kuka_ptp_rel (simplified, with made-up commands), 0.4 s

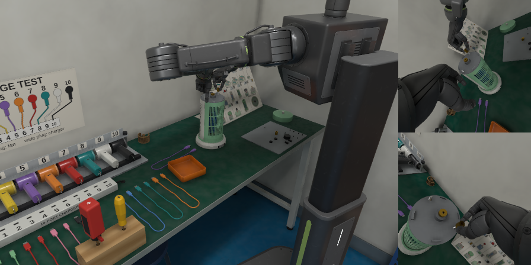R joints 87 13 -110 86 52 -48 67, 561 62 1072, 0 1 -100, 89 45 0, 4, tips 13 27 105, 13 49 106, 6 37 57, -8 35 51, -18 34 46. L joints 72 73 -93 130 49 -47 41, 431 204 1095, 0 -2 -100, -86 50 -1, 23, tips 13 -15 104, 13 -64 105, 6 -37 62, -8 -33 55, -18 -33 50. Torso joints 920. Base. Camera -588 836 1582, 76 -45 -48, -50 -87 2

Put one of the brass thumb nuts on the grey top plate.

R: PTP_REL {A1 -0.40, A2 0.08, A3 -0.03, A4 -0.13, A5 -0.52, A6 0.31, A7 0.21}
R: GRIP(0.5)
L: PTP_REL {A1 0.01, A2 0.02, A3 -0.01, A4 -0.03, A5 0.04, A6 0.04, A7 -0.05}
L: GRIP(23.4)
